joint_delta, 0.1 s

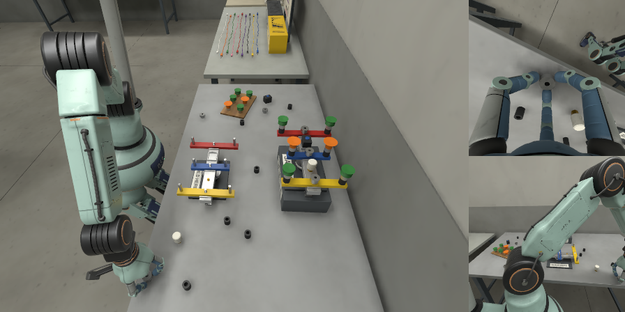R joints 68 38 100 14 39 -166, 168 -481 22, 1 0 -100, 5 100 0, 30, tips 0 -23 146, 20 12 146, -20 11 146. Torso joints 246. Base. Camera 451 -675 723, -8 68 -73, 100 8 -3

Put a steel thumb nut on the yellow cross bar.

R500502501501496499501t500499500i500500501m499500500 B500500500
